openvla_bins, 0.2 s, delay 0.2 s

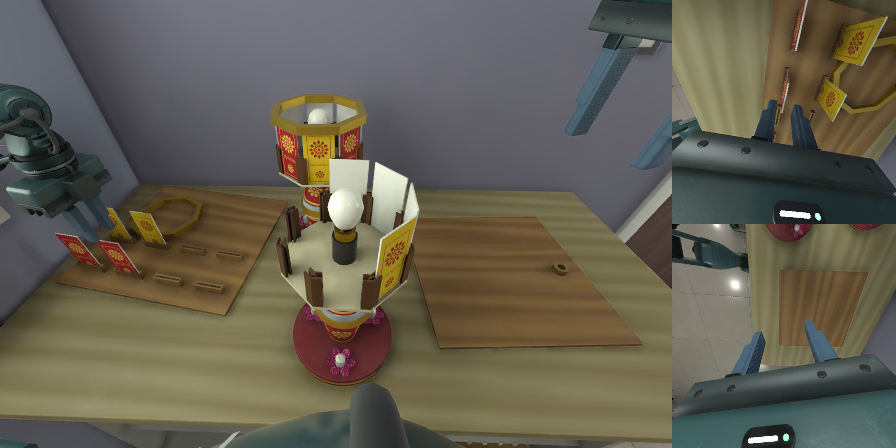R 249 -79 255, 0 75 66, -27 -64 72, 56. L -421 9 506, 0 75 66, 23 -64 73, 22. Base. Head 6 41. Camera 482, 0 -75 -66

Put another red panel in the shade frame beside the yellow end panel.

128 128 128 128 128 128 130 128 129 129 128 128 128 51 128 128 128 128 128
